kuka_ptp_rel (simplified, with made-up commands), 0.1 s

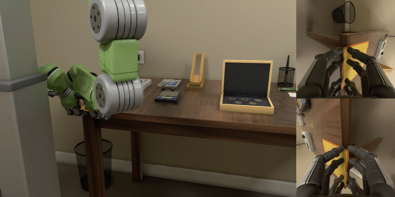R joints -48 -44 37 101 123 77 34, 395 -47 754, 71 -1 -71, -71 1 -71, 6, tips 18 -10 147, 18 12 147, -18 12 146, -18 -11 147. L joints -43 -30 9 119 127 77 25, 402 65 755, 71 0 -71, 71 -1 71, 5, tips 18 10 147, 18 -11 147, -18 -11 147, -18 11 148. Torso joints 653. Camera -571 -522 1113, 92 28 -28, 28 -96 -2

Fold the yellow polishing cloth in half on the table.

R: GRIP(0.0)
R: SET_thumb({thumb_x 0.0, thumb_y 1.8, thumb_z 0.2})
R: SET_index({index_x 0.0, index_y -1.4, index_z 0.1})
R: SET_middle({middle_x 0.0, middle_y -1.3, middle_z 0.0})
R: SET_ring({ring_x 0.0, ring_y 2.0, ring_z 0.2})
L: PTP_REL {A1 0.09, A2 0.08, A3 0.03, A4 -0.05, A5 0.06, A6 0.01, A7 -0.12}
L: GRIP(0.0)
L: SET_thumb({thumb_x 0.0, thumb_y -1.4, thumb_z 0.1})
L: SET_index({index_x 0.0, index_y 2.5, index_z 0.1})
L: SET_middle({middle_x 0.0, middle_y 2.5, middle_z 0.1})
L: SET_ring({ring_x 0.0, ring_y -1.3, ring_z 0.2})
